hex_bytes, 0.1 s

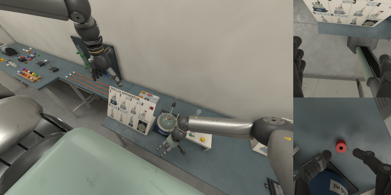R 176 778 192, -3 100 -2, -84 -4 -53, 36, tips 0 -28 145, 23 103 129, 0 26 147, -23 103 129. L -205 341 402, 0 100 0, 90 0 -43, 126, tips 0 76 145, 23 -74 147, 0 -74 147, -23 -74 147. Base. Camera 829, 0 77 64, 100 0 0

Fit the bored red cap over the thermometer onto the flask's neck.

8017F483C80E7ED800B77800800800800800800800800800800800800800800800800800800000800800800800800800800800800800800800800800800
